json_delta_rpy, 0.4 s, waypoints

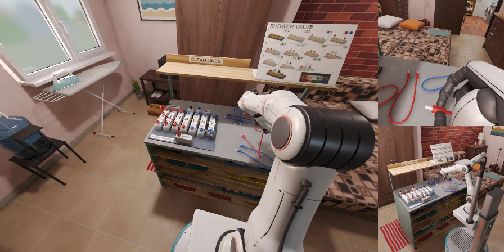R 696 -141 993, 44 -9 -89, -19 -98 1, 0, tips 24 51 154, 30 79 157, 9 64 88, -14 62 79, -31 60 72. Base. Head 14 43. Camera 22 176 1541, 71 17 -69, 23 -97 0

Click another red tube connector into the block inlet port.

{"arm": {"position": {"x": 0.2, "y": -0.6, "z": 99.7}, "rotation": {"roll": -0.1, "pitch": 0.1, "yaw": 0.0}, "thumb": {"thumb_x": 4.7, "thumb_y": 26.0, "thumb_z": -14.5}, "index": {"index_x": 1.6, "index_y": -22.9, "index_z": -14.9}, "middle": {"middle_x": 0.0, "middle_y": 0.1, "middle_z": 0.1}, "ring": {"ring_x": -0.8, "ring_y": -0.1, "ring_z": 0.5}, "little": {"little_x": 0.2, "little_y": -0.5, "little_z": -0.1}}, "base": {"forward": -0.1, "left": -0.1, "turn_left": 0.0}}
